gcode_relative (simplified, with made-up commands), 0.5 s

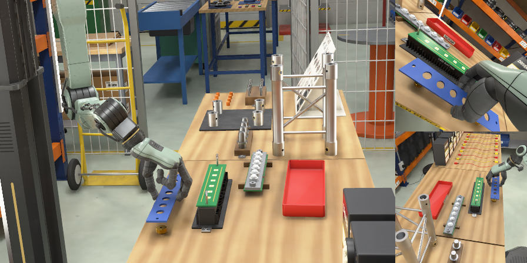R 374 -305 63, 3 0 -100, 100 -7 3, 46, tips 19 22 149, 31 87 150, 8 88 150, -13 51 68. Camera 616 -1909 736, -9 95 -30, 100 8 -6

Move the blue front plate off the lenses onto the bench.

G91 G1 X0.2 Y-0.1 Z-32.5 A0.2 B0.0 C0.5 S31.6
